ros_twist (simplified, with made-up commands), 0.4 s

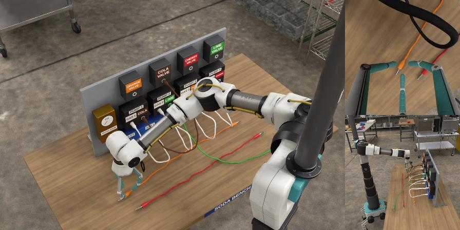R 583 68 45, 0 0 -100, -99 15 0, 40, tips 0 -26 199, 23 13 200, -23 13 200. Base. Camera -151 703 1492, 42 -54 -73, -80 -60 -1

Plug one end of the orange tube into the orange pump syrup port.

twist: {linear: {x: -0.003, y: 0.003, z: -0.024}, angular: {x: 0.00, y: 0.00, z: 0.00}}
gripper: {position: 0.033}
thumb: {thumb_x: 0.000, thumb_y: 0.009, thumb_z: -0.001}
index: {index_x: -0.011, index_y: -0.006, index_z: 0.000}
middle: {middle_x: 0.011, middle_y: -0.006, middle_z: 0.000}
cmd_vel: {linear: {x: 0.000, y: 0.000}, angular: {z: 0.000}}
